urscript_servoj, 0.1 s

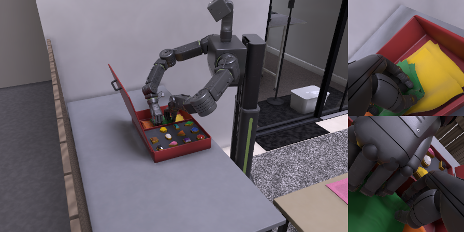R joints 76 3 -104 71 114 -45 -56, 442 143 46, 0 2 -100, -33 94 2, 12, tips 13 27 105, 17 52 106, 3 52 106, -11 52 102, -23 53 92. L joints 73 60 -109 127 59 -32 5, 360 116 47, 0 -2 -100, -34 94 -2, 12, tips 12 -27 104, 18 -51 106, 3 -52 105, -11 -51 102, -24 -53 92. Torso joints 734. Base. Camera 422 1612 951, -4 -86 -51, -100 6 -2
servoj([1.3321, 0.0564, -1.8144, 1.2417, 1.9845, -0.7873, -0.9804]) # right
rq_move(216) # right
set_thumb([0.013, 0.027, 0.105]) # right
set_index([0.017, 0.052, 0.106]) # right
set_middle([0.003, 0.052, 0.106]) # right
set_ring([-0.011, 0.052, 0.102]) # right
set_little([-0.023, 0.053, 0.092]) # right
servoj([1.2818, 1.0531, -1.8987, 2.2199, 1.0229, -0.5566, 0.0924]) # left
rq_move(216) # left
set_thumb([0.012, -0.027, 0.104]) # left
set_index([0.018, -0.051, 0.106]) # left
set_middle([0.003, -0.052, 0.105]) # left
set_ring([-0.011, -0.051, 0.102]) # left
set_little([-0.024, -0.053, 0.092]) # left
set_torso([0.734])
set_base([0.000, 0.000, 0.0000])

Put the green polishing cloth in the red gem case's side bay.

servoj([1.3407, 0.0548, -1.8123, 1.2495, 1.9832, -0.7888, -0.9679]) # right
rq_move(205) # right
set_thumb([0.012, 0.026, 0.105]) # right
set_index([0.017, 0.054, 0.105]) # right
set_middle([0.003, 0.053, 0.106]) # right
set_ring([-0.011, 0.054, 0.102]) # right
set_little([-0.023, 0.055, 0.091]) # right
servoj([1.2943, 1.0604, -1.8953, 2.2324, 1.0363, -0.5661, 0.0896]) # left
rq_move(207) # left
set_thumb([0.013, -0.026, 0.105]) # left
set_index([0.018, -0.053, 0.105]) # left
set_middle([0.003, -0.053, 0.105]) # left
set_ring([-0.011, -0.052, 0.102]) # left
set_little([-0.023, -0.055, 0.092]) # left
set_base([0.000, 0.000, -0.0001])
